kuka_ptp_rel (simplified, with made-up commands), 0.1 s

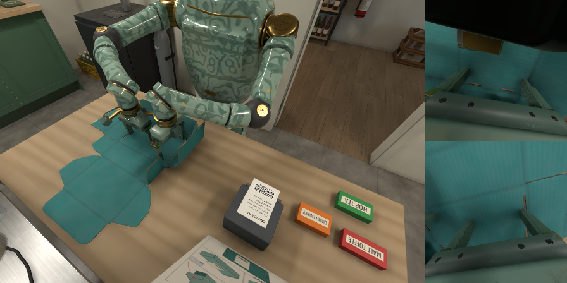R joints 91 18 -92 81 114 -101 94, 535 -72 15, 0 0 -100, 1 -100 0, 99. L joints 68 13 -60 86 107 -135 20, 511 55 15, 0 -1 -100, -100 0 0, 110. Torso joints 284. Base. Camera 830 408 550, -58 -33 -74, -52 86 2

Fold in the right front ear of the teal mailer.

R: PTP_REL {A1 0.03, A2 0.02, A3 0.00, A4 0.05, A5 0.02, A6 -0.01, A7 0.03}
R: GRIP(100.0)
L: PTP_REL {A1 0.03, A2 0.01, A3 -0.02, A4 0.04, A5 0.05, A6 -0.03, A7 0.05}
